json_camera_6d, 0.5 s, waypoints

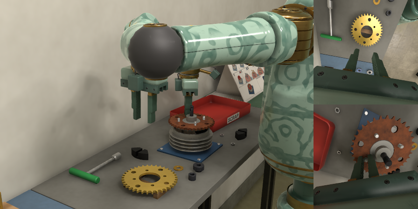R 103 25 1338, 0 95 32, 3 32 -95, 12. L -32 29 1015, -1 95 32, 83 19 -53, 34. Base. Camera 1402, 0 -95 -32
{"right": {"position": [0.103, 0.025, 1.338], "rotation": [0.999, -0.008, 0.032, 0.033, 0.316, -0.948], "gripper": 0.012}, "left": {"position": [-0.032, 0.029, 1.015], "rotation": [0.564, -0.262, 0.783, 0.826, 0.187, -0.532], "gripper": 0.034}, "base": [0.000, 0.000, 0.000]}

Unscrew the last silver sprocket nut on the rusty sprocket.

{"right": {"position": [0.103, 0.025, 1.339], "rotation": [0.654, -0.234, 0.720, 0.757, 0.213, -0.618], "gripper": 0.002}, "left": {"position": [-0.032, 0.029, 1.015], "rotation": [0.564, -0.262, 0.783, 0.826, 0.187, -0.532], "gripper": 0.034}, "base": [0.000, 0.000, 0.000]}
